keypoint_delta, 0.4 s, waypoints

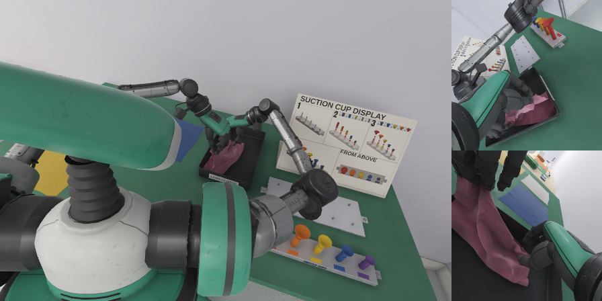R 77 569 695, -10 99 2, -95 -10 28, 32, tips 15 23 124, 21 70 126, 4 70 126, -13 71 122, -28 73 109. L 22 492 551, 1 100 1, -96 0 28, 0, tips 16 -42 125, 23 -54 126, 4 -50 126, -12 -47 122, -28 -49 109. Base. Camera 619, 8 67 74, 99 -11 0

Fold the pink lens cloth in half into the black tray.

R498520498505501498497500501t500500500i501501500m500500500r500500500l500500500 L500500500t501479491i498513495m500507496r500500500l500499500 B500500500
